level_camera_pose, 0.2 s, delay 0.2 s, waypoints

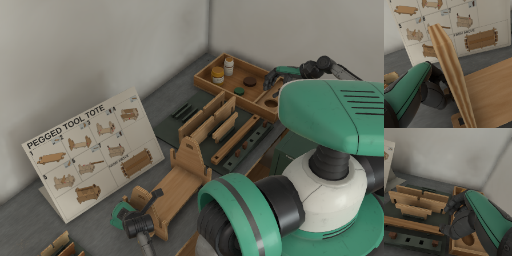R 297 931 1150, -46 87 -17, -66 -21 72, 28, tips 15 25 124, 21 68 125, 4 69 125, -12 69 122, -28 71 109. L -181 1081 700, 18 92 34, 82 5 -57, 7, tips 15 -32 124, 15 -63 125, 7 -45 62, -10 -43 56, -22 -42 50. Base. Camera 1131, 0 70 71, 100 0 0
R574733537454587483434479572028t500500500i500500500m500500500r500500500l500500500 L455770425518592534582505443007t500500500i500500500m500500500r500500500l500500500 B500500500

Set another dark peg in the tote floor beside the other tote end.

R574733537455588483434480572029t500499500m500500499l500501500 L455771425518592534582505443000t504479492i503520493l501500500
